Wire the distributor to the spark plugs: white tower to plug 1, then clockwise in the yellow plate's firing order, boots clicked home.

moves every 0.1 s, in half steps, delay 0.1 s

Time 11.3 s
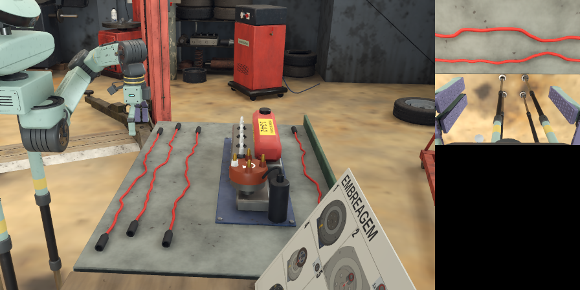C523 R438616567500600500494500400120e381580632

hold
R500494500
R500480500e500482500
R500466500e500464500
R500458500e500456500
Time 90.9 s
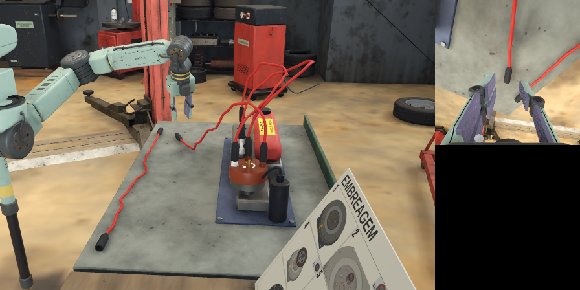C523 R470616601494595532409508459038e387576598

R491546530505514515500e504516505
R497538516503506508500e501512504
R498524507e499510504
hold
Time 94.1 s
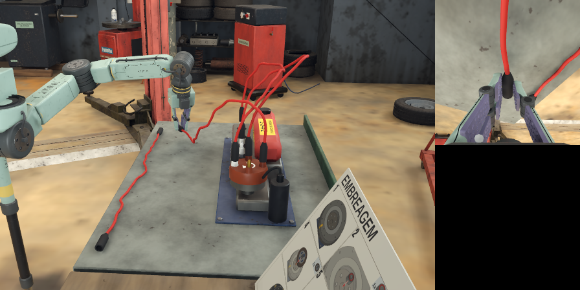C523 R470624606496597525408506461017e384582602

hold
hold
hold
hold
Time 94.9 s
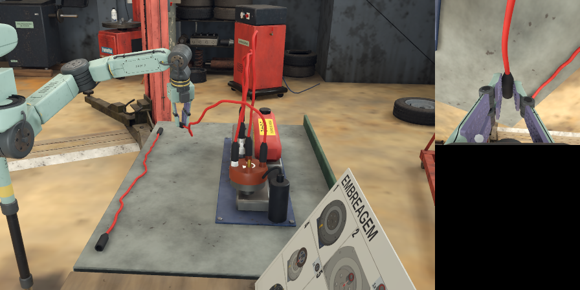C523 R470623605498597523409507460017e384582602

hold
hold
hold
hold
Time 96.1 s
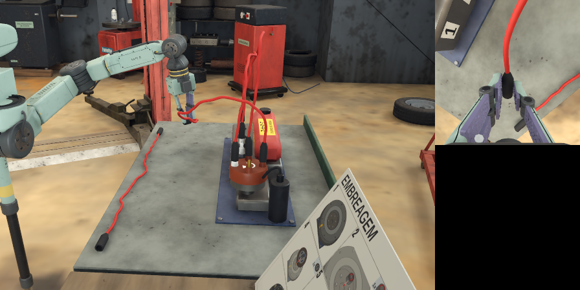C523 R479614590519598501419516444017e383586603

R534494432475484475500
R536492431475484475500
R536488429474484473500
R534484432474486473500e496534508
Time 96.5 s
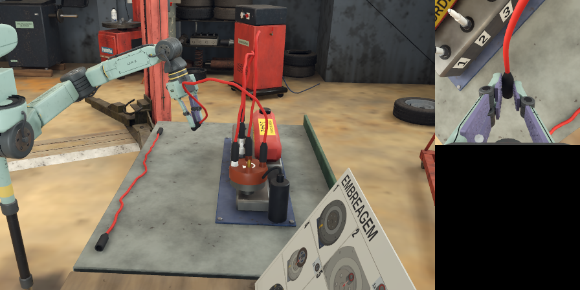C523 R486613575538592487430519432017e382592605

R534480432472486473500e497528505
R535476434474484473500
R534474436475484475500
R535468434474484473500
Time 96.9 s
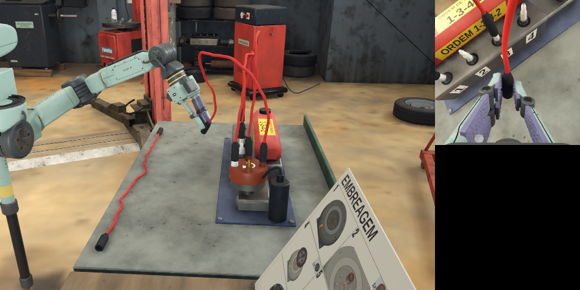C523 R493608560557579476442518420017e382598605

R534468438475486475500
R534470438474486473500e508524499
R537474439474484473500
R543478439475484475500
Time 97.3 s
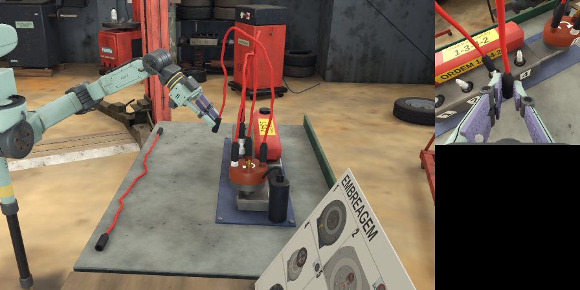C523 R501602547573561470455512412017e385603605

R547486444475484475500
R546494455477486476500
R541504465483488480500e529536486
R541512472490494489500e531526486
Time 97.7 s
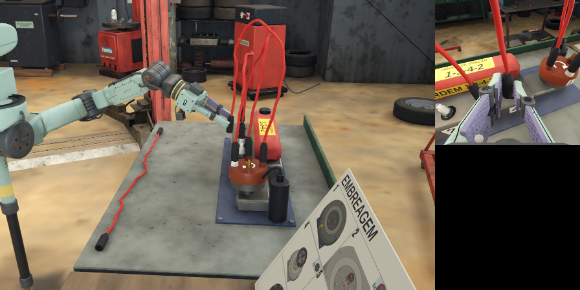C523 R510599536585542470466503406017e392611602

R537516479496498493500e527516487
R522514491
hold
hold
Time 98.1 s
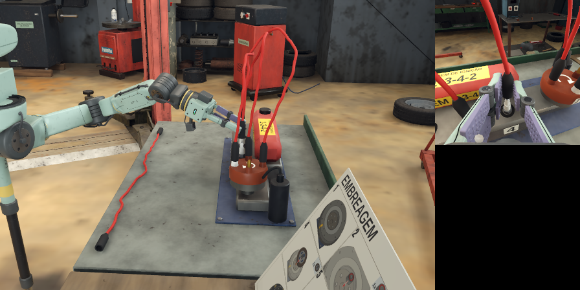C523 R517602532588537470467501405017e396613601

hold
hold
hold
hold
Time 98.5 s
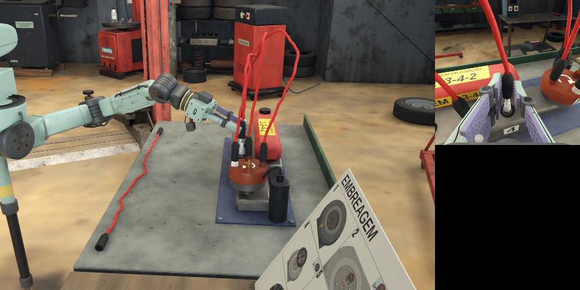C523 R516602532588538470467501405017e395613601

hold
hold
hold
hold
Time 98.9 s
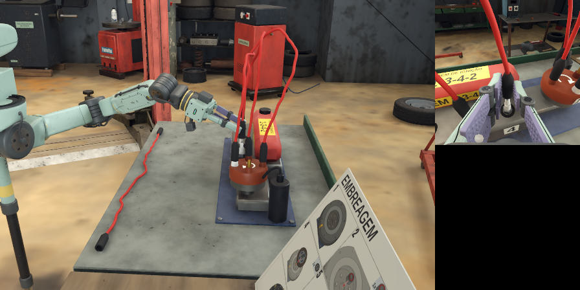C523 R516602532588538470467501405017e395613601

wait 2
R500508500498498501500
R501516502
R501520502
R500520500
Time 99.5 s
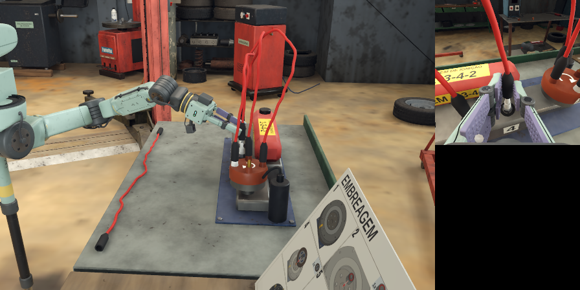C523 R516604533588538471468500405017e395615601

R500518500
R500518500
R500520500
R500522500
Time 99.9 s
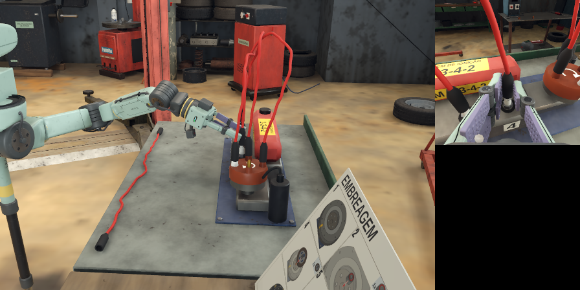C523 R516608533588537471468500405017e395618600

R502530499502500506500
R502536499501500510500
R504544499502498514500e503492501
R504552499503498516500
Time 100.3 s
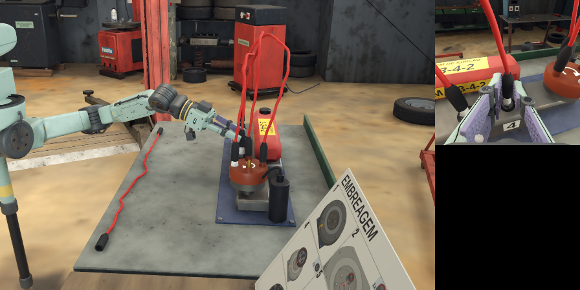C523 R516609532589536471468500405017e394620600

R504552501
R506550500503500516500
R506544500
R506540500
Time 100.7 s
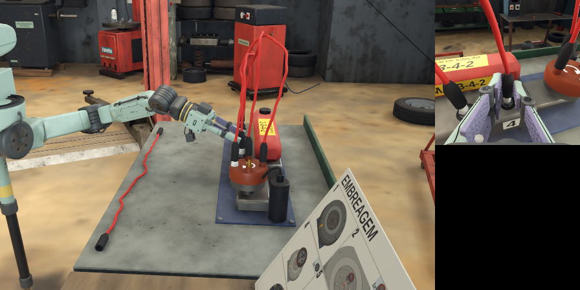C523 R516610532588537471469500405017e394620600

R504526501503500509500
R504510501501500504500
R503502501499500503500
R503496501498500501500
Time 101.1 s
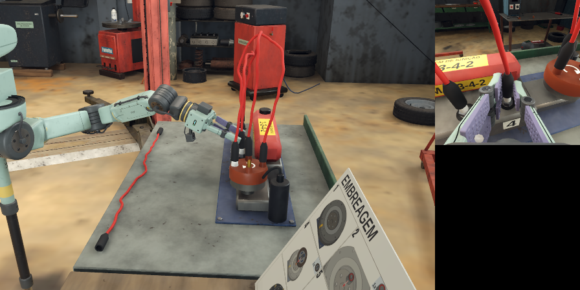C523 R516610533588537471468500405017e394620600

R503494501
hold
hold
hold
R503496501501500497513
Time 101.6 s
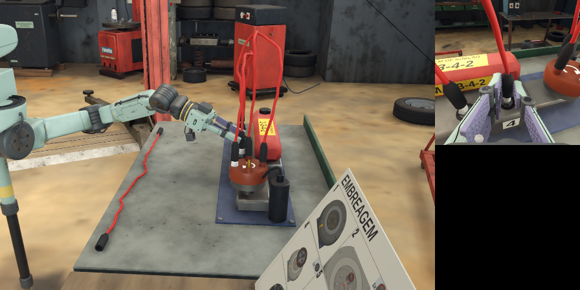C523 R516610533588538471468499405017e394619600

R499496503
R480490509
R455486511500500500500e465490516
R435482496503506503500
